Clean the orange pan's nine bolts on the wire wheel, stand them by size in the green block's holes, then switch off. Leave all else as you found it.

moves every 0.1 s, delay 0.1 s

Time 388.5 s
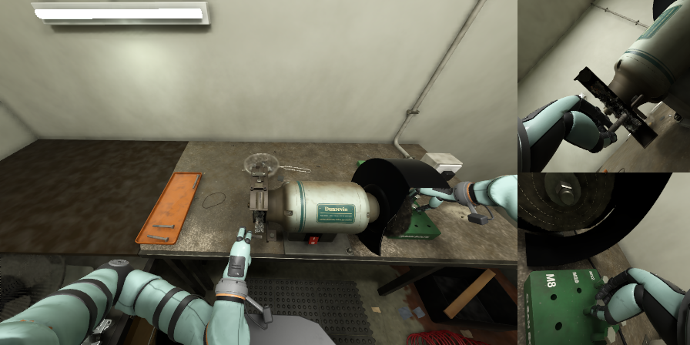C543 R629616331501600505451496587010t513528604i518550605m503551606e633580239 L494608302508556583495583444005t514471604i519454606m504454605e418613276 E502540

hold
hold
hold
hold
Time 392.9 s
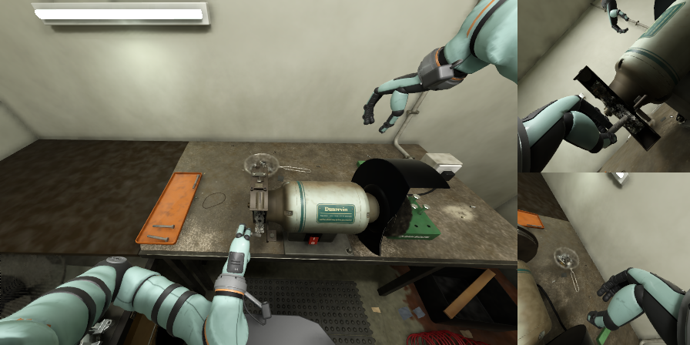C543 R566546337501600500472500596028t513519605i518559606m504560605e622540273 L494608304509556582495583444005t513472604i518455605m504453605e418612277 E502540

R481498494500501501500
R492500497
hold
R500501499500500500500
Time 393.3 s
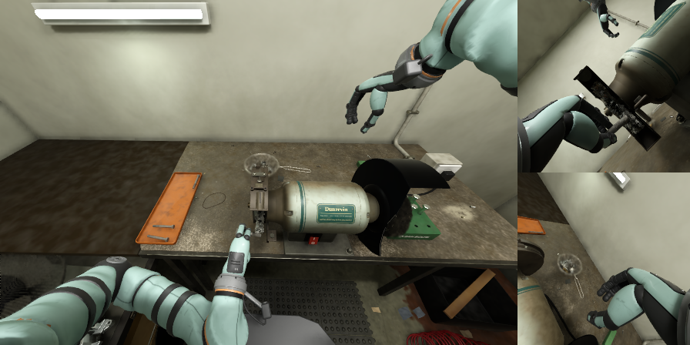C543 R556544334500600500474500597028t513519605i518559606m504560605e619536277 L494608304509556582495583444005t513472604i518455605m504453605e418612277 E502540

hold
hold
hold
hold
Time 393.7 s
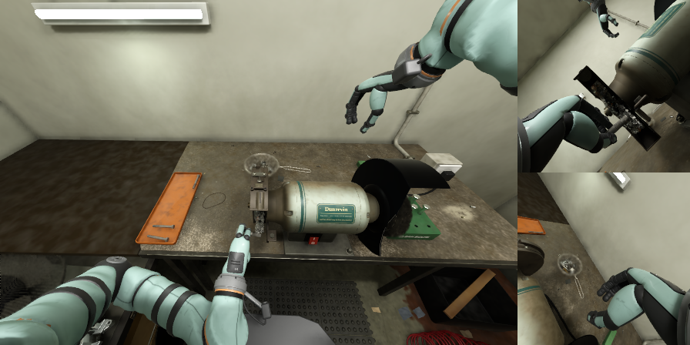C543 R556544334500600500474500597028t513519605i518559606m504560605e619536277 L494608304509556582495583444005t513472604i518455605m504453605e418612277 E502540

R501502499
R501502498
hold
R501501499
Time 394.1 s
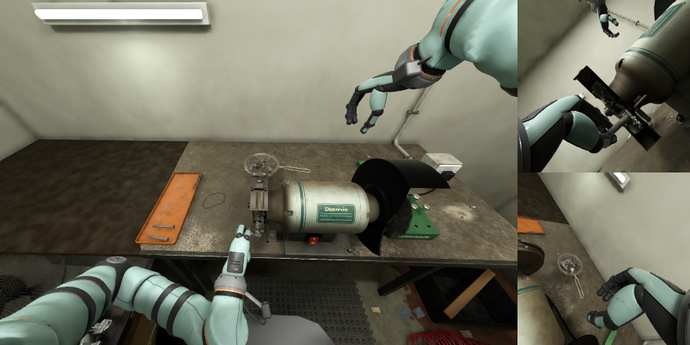C543 R556544334500600500474500597028t513519605i518559606m504560605e619536277 L494608304509556582495583444005t513472604i518455605m504453605e418612277 E502540

hold
hold
hold
hold
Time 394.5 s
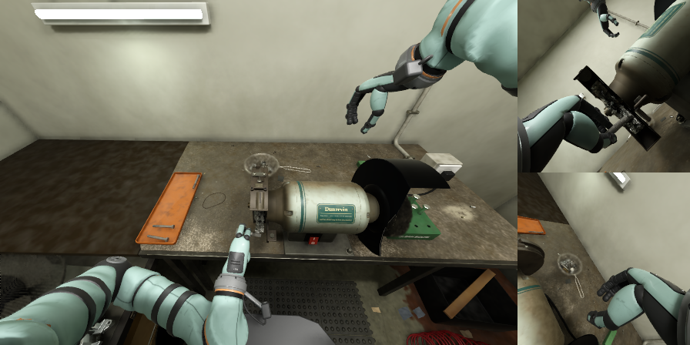C543 R556544334500600500474500597028t513519605i518559606m504560605e619536277 L494608304509556582495583444005t513472604i518455605m504453605e418612277 E502540

hold
hold
Li499509497m500506497
hold
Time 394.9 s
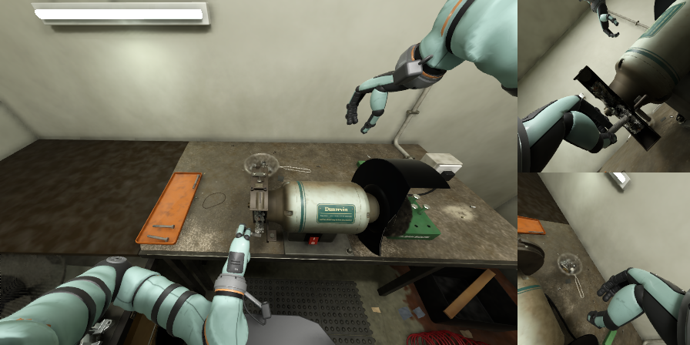C543 R556544334500600500474500597028t513519605i518559606m504560605e619536277 L494608304509556582495583444005t513472604i518455605m504453605e418612277 E502540

hold
hold
hold
hold
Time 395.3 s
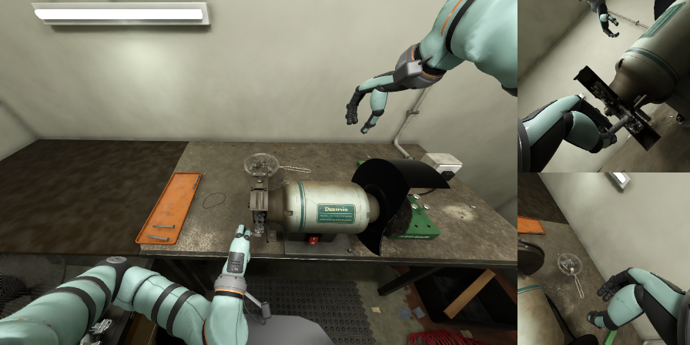C543 R556544334500600500474500597028t513519605i518559606m504560605e619536277 L494608304509556582495583444005t513472604i517455606m503453605e418612277 E502540

hold
hold
hold
hold
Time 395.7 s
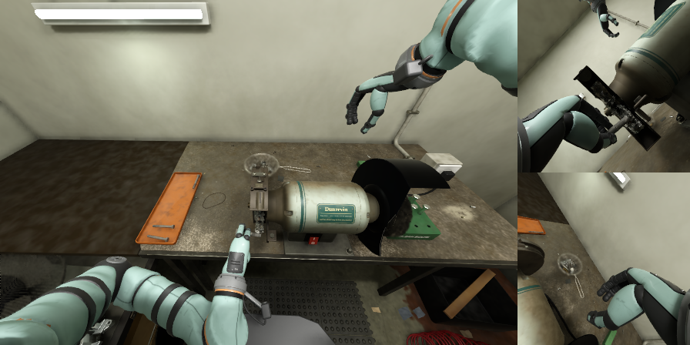C543 R556544334500600500474500597028t513519605i518559606m504560605e619536277 L494608304509556582495583444005t513472604i517455606m503453605e418612277 E502540

L500500500
hold
hold
hold
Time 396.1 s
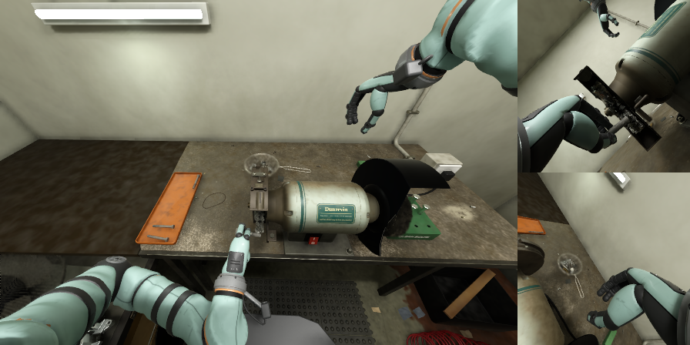C543 R556544334500600500474500597028t513519605i518559606m504560605e619536277 L494607304509556582495583444005t512472604i517455606m503453605e418612277 E502540

hold
hold
hold
hold
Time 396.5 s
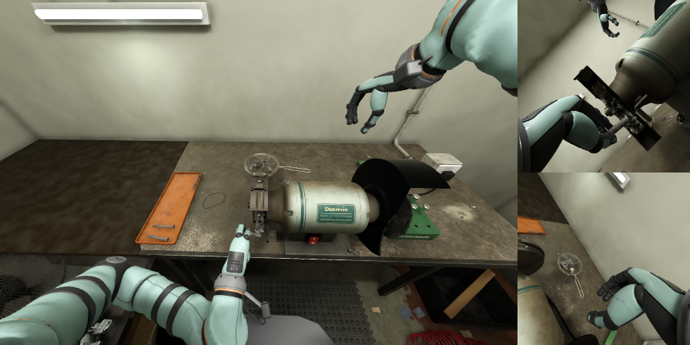C543 R556544334500600500474500597028t513519605i518559606m504560605e619536277 L494607304509556582495583444005t512472604i517455606m503453605e418612277 E502540

hold
hold
hold
hold
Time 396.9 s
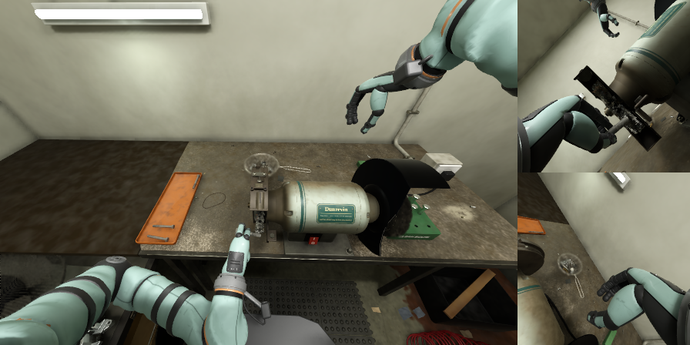C543 R556544334500600500474500597028t513519605i518559606m504560605e619536277 L494607304509556582495583444005t512472604i517455606m503453605e418612277 E502540

hold
hold
hold
hold
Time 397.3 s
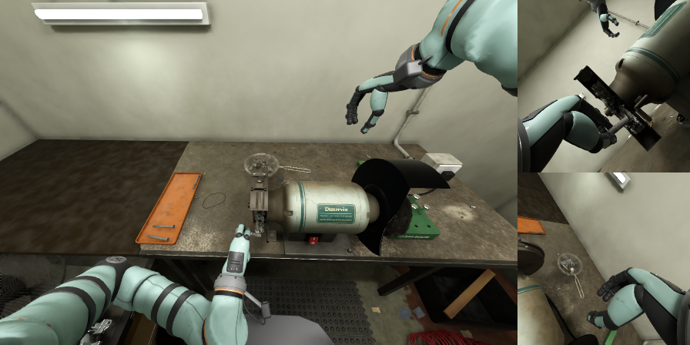C543 R556544334500600500474500597028t513519605i518559606m504560605e619536277 L494607304509556582495583444005t512472604i517455606m503453605e418612277 E502540

hold
hold
hold
hold
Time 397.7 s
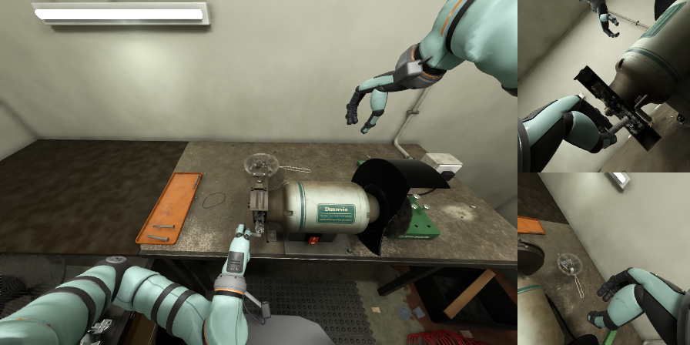C543 R556544334500600500474500597028t513519605i518559606m504560605e619536277 L494607304509556582495583444005t512472604i517455606m503453605e418612277 E502540

hold
hold
hold
hold
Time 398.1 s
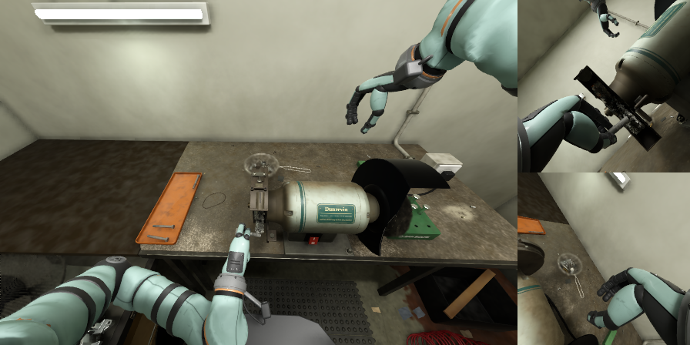C543 R556544334500600500474500597028t513519605i518559606m504560605e619536277 L494607304509556582495583444005t512472604i517455606m503453605e418612277 E502540

hold
hold
hold
hold
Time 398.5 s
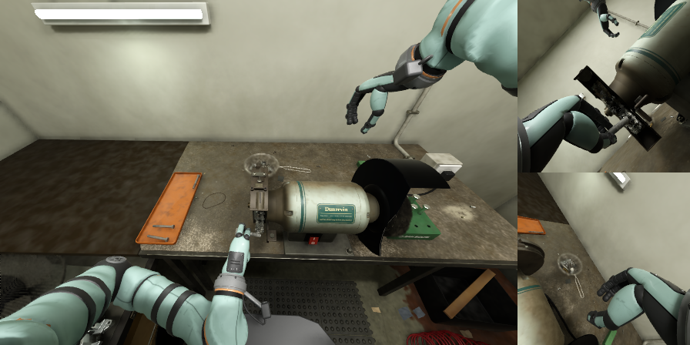C543 R556544334500600500474500597028t513519605i518559606m504560605e619536277 L494607304509556582495583444005t512472604i517455606m503453605e418612277 E502540

hold
hold
hold
hold
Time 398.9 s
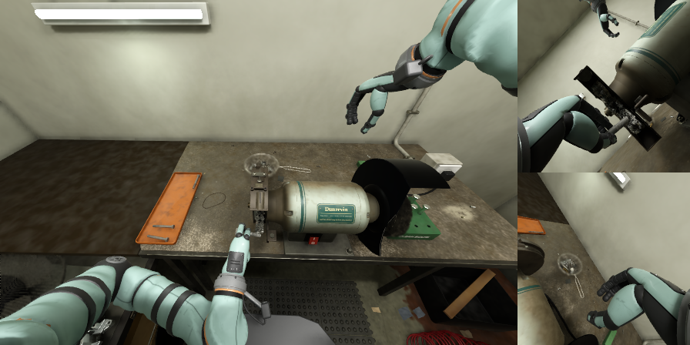C543 R556544334500600500474500597028t513519605i518559606m504560605e619536277 L494607304509556582495583444005t512472604i517455606m503453605e418612277 E502540

hold
hold
hold
hold
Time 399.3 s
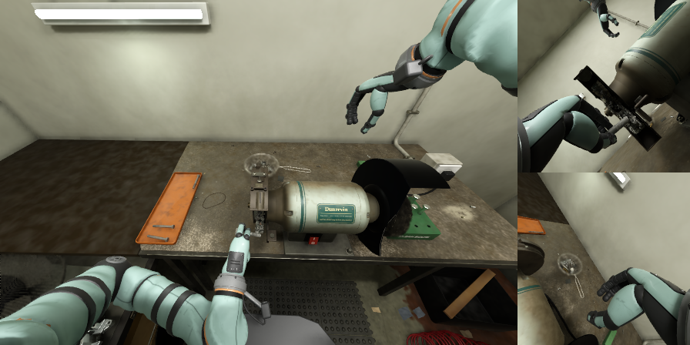C543 R556544334500600500474500597028t513519605i518559606m504560605e619536277 L494607304509556582495583444005t512472604i517455606m503453605e418612277 E502540

hold
hold
hold
hold
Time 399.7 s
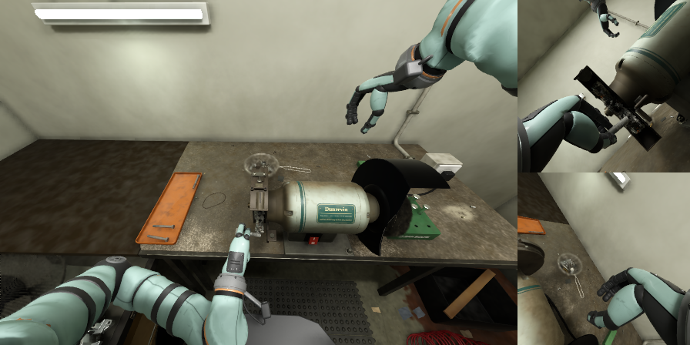C543 R556544334500600500474500597028t513519605i518559606m504560605e619536277 L494607304509556582495583444005t512472604i517455606m503453605e418612277 E502540

hold
hold
hold
hold
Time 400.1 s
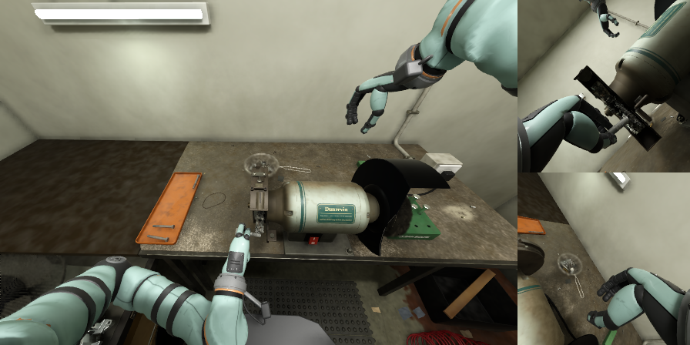C543 R556544334500600500474500597028t513519605i518559606m504560605e619536277 L494607304509556582495583444005t512472604i517455606m503453605e418612277 E502540

hold
hold
hold
hold
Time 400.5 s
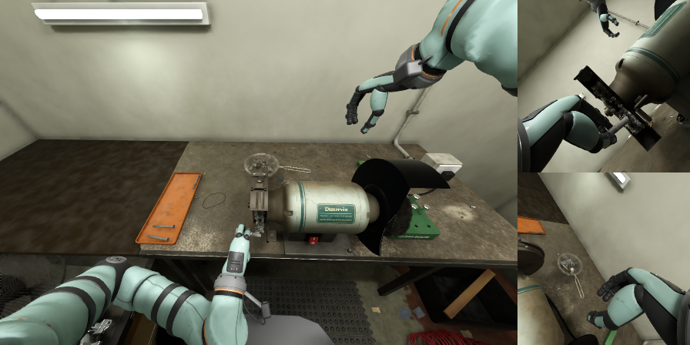C543 R556544334500600500474500597028t513519605i518559606m504560605e619536277 L494607304509556582495583444005t512472604i517455606m503453605e418612277 E502540

hold
hold
hold
hold
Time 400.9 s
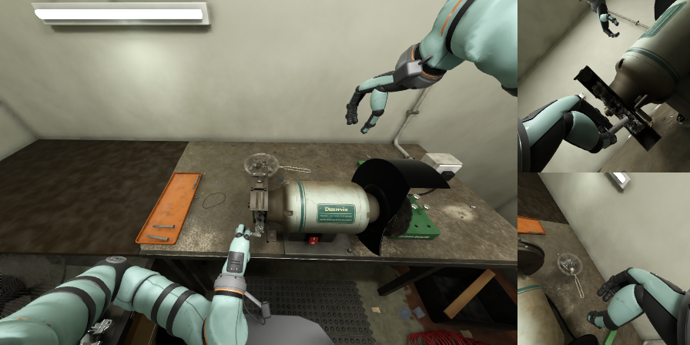C543 R556544334500600500474500597028t513519605i518559606m504560605e619536277 L494607304509556582495583444005t512472604i517455606m503453605e418612277 E502540

hold
hold
hold
hold
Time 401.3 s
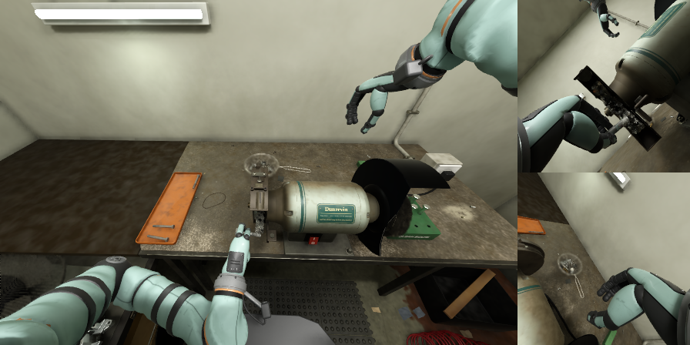C543 R556544334500600500474500597028t513519605i518559606m504560605e619536277 L494607304509556582495583444005t512472604i517455606m503453605e418612277 E502540

hold
hold
hold
hold
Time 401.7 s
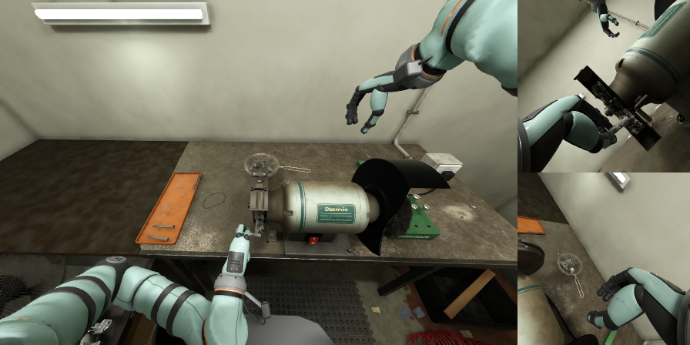C543 R556544334500600500474500597028t513519605i518559606m504560605e619536277 L494607304509556582495583444005t512472604i517455606m503453605e418612277 E502540

hold
hold
Lt505482494m500505498
hold
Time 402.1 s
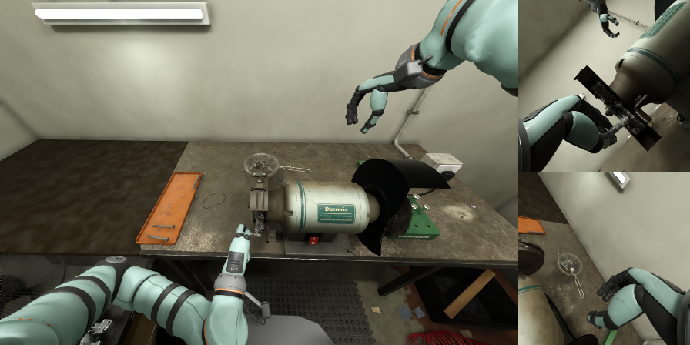C543 R556544334500600500474500597028t513519605i518559606m504560605e619536277 L494607304509556582495583444005t512472604i517455606m503453605e418612277 E502540

hold
hold
hold
hold
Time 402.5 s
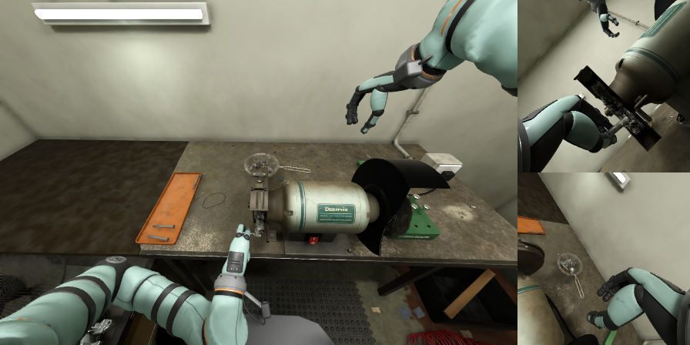C543 R556544334500600500474500597028t513519605i518559606m504560605e619536277 L494607304509556582495583444005t512472604i517455606m503453605e418612277 E502540

hold
hold
hold
hold
